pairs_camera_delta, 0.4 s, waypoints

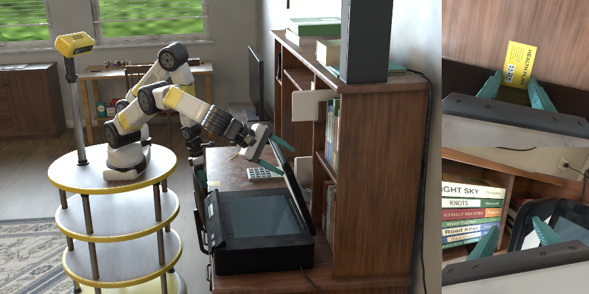R 201 42 1534, 81 46 36, -43 89 -16, 70. L -76 167 2307, 23 91 34, 5 34 -94, 53. Camera 1717, -4 -94 -34

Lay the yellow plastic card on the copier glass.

R: position x=+1 y=-1 z=+0 rotation rx=+0.0 ry=+0.0 rz=-0.3 grip=-1 | L: position x=+2 y=-7 z=-3 rotation rx=+0.1 ry=+0.0 rz=+0.0 grip=-5
